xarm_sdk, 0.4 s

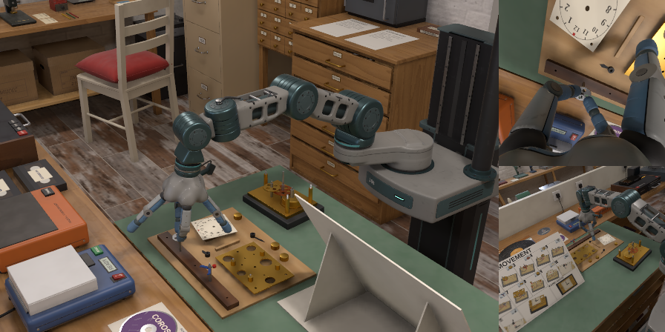R 778 -31 899, 15 -6 -99, 34 94 0, 13, tips 0 -15 157, 115 0 146, 0 17 158, -114 0 146. Base. Camera 1292 1094 1725, -47 -75 -47, -84 54 -1
arm.set_servo_cartesian([777.6, -30.5, 898.8, -180.0, 9.2, 160.0])
arm.set_gripper_position(68)
arm.move_thumb(0.0, -15.1, 157.4)
arm.move_index(114.5, 0.0, 146.1)
arm.move_middle(0.0, 16.8, 158.4)
arm.move_ring(-114.4, 0.0, 146.2)
base.move(0.0, 0.0, 0.0)

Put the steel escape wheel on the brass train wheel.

arm.set_servo_cartesian([767.7, -30.0, 938.9, -179.9, 9.4, 160.0])
arm.set_gripper_position(0)
arm.move_thumb(0.0, -5.2, 152.4)
arm.move_index(105.4, 0.0, 152.5)
arm.move_middle(0.0, -0.5, 148.8)
arm.move_ring(-105.3, 0.0, 152.5)
